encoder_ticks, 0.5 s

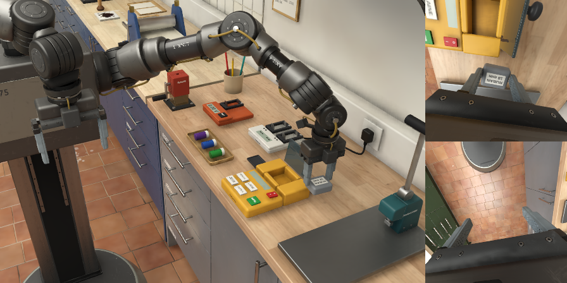R joints 152 -12 -129 86 -32 64 -159, 454 53 339, 0 0 -100, 0 100 0, 110. L joints -53 134 7 64 -46 44 102, 517 660 102, 0 0 -100, 10 100 0, 59. Torso joints 703. Camera 1277 -34 868, -75 37 -55, 44 90 0
3783,1907,575,3025,1681,2772,237,110,1439,3569,2124,2780,1521,2548,3208,59,703

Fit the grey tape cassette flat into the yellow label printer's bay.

3782,1908,576,3026,1681,2770,238,110,1564,3612,2003,2846,1564,2601,3007,45,703
